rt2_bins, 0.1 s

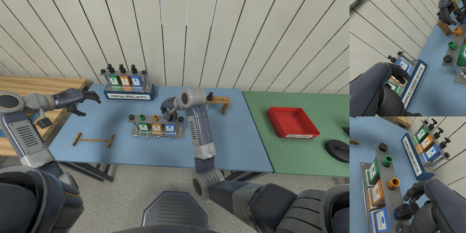R 495 51 152, 3 0 -100, 68 73 1, 46, tips 15 16 124, 24 77 125, 6 77 125, -10 40 62, -21 40 56. L 471 413 226, 34 -8 -94, -73 61 -31, 70, tips 15 -4 124, 24 -89 126, 6 -89 125, -10 -40 66, -21 -39 60. Base. Camera 107 6 662, 60 3 -80, 5 -100 0

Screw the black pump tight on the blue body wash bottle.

0 128 128 131 128 128 128 131 128 128 128 128 128 128 128 128 128 128 128 129 128 128 128 128 128 128 128 128 128 68 128 128 128 128 128 128 128 128 128 128 128 128 128 128 128 128 128 128
